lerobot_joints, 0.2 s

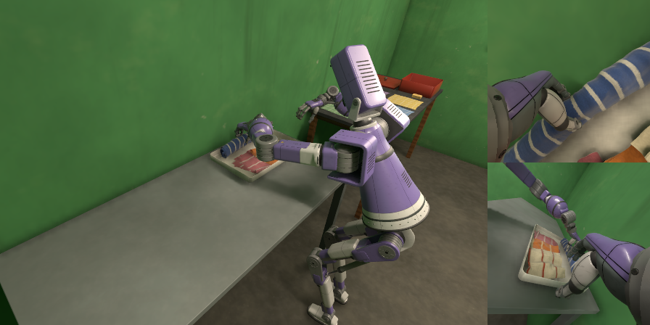R joints 57 59 -4 93 115 -80 -55, 497 -292 987, 17 41 -90, 34 83 44, 73, tips 15 3 125, 21 90 126, 4 91 125, -12 91 122. L joints 110 19 -87 73 38 -54 61, 713 13 900, 25 -4 -97, -95 16 -25, 33, tips 18 -12 125, 21 -61 126, 4 -59 126, -13 -57 123. Torso joints 375. Base. Camera -194 1142 1702, 51 -65 -56, -77 -64 5
{"right_j1.pos": 57.3, "right_j2.pos": 59.5, "right_j3.pos": -3.8, "right_j4.pos": 92.9, "right_j5.pos": 115.2, "right_j6.pos": -79.9, "right_j7.pos": -55.2, "right_grip.pos": 76, "right_thumb_x.pos": 14.8, "right_thumb_y.pos": 2.8, "right_thumb_z.pos": 124.7, "right_index_x.pos": 21.1, "right_index_y.pos": 90.5, "right_index_z.pos": 125.8, "right_middle_x.pos": 3.8, "right_middle_y.pos": 91.1, "right_middle_z.pos": 125.2, "right_ring_x.pos": -12.3, "right_ring_y.pos": 91.1, "right_ring_z.pos": 122.0, "left_j1.pos": 110.3, "left_j2.pos": 19.2, "left_j3.pos": -87.5, "left_j4.pos": 73.2, "left_j5.pos": 37.8, "left_j6.pos": -53.6, "left_j7.pos": 60.6, "left_grip.pos": 34, "left_thumb_x.pos": 17.9, "left_thumb_y.pos": -11.6, "left_thumb_z.pos": 125.0, "left_index_x.pos": 21.1, "left_index_y.pos": -60.6, "left_index_z.pos": 126.2, "left_middle_x.pos": 4.2, "left_middle_y.pos": -58.9, "left_middle_z.pos": 125.7, "left_ring_x.pos": -12.5, "left_ring_y.pos": -57.3, "left_ring_z.pos": 122.7, "t1.pos": 375.3, "forward.pos": 0.0, "left.pos": 0.0, "turn_left.pos": 0.0}

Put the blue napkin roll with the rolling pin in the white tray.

{"right_j1.pos": 57.2, "right_j2.pos": 59.5, "right_j3.pos": -3.7, "right_j4.pos": 92.9, "right_j5.pos": 115.2, "right_j6.pos": -79.9, "right_j7.pos": -55.2, "right_grip.pos": 76, "right_thumb_x.pos": 14.8, "right_thumb_y.pos": 2.6, "right_thumb_z.pos": 124.7, "right_index_x.pos": 21.0, "right_index_y.pos": 90.2, "right_index_z.pos": 125.8, "right_middle_x.pos": 3.9, "right_middle_y.pos": 90.4, "right_middle_z.pos": 125.2, "right_ring_x.pos": -12.3, "right_ring_y.pos": 91.3, "right_ring_z.pos": 122.0, "left_j1.pos": 109.9, "left_j2.pos": 19.4, "left_j3.pos": -87.5, "left_j4.pos": 73.8, "left_j5.pos": 38.0, "left_j6.pos": -54.0, "left_j7.pos": 60.7, "left_grip.pos": 19, "left_thumb_x.pos": 16.7, "left_thumb_y.pos": -44.2, "left_thumb_z.pos": 118.0, "left_index_x.pos": 20.2, "left_index_y.pos": -44.7, "left_index_z.pos": 120.3, "left_middle_x.pos": 4.4, "left_middle_y.pos": -51.4, "left_middle_z.pos": 122.4, "left_ring_x.pos": -11.9, "left_ring_y.pos": -52.7, "left_ring_z.pos": 120.8, "t1.pos": 375.3, "forward.pos": -0.2, "left.pos": 0.0, "turn_left.pos": 0.0}
